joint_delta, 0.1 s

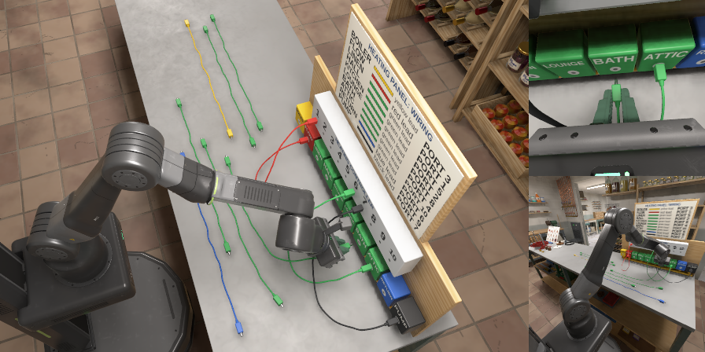R joints 21 45 66 23 34 -35, 715 -266 95, 62 -1 -79, -1 -100 0, 13. Torso joints 409. Base. Camera 377 -622 1178, 18 49 -85, 94 -35 0

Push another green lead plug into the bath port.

R498506490495504507487
